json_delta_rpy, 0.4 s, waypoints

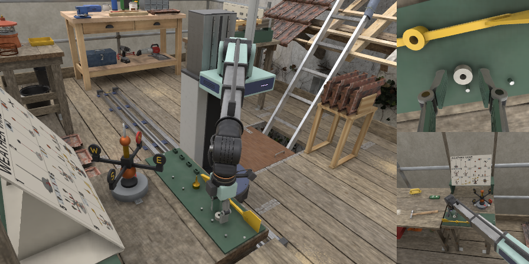R 653 -560 793, 0 0 -100, 99 -17 0, 42. Base. Camera 1090 -981 1424, -69 51 -51, 57 82 5

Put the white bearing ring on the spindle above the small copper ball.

{"arm": {"position": {"x": 0.0, "y": 0.0, "z": -9.2}}}
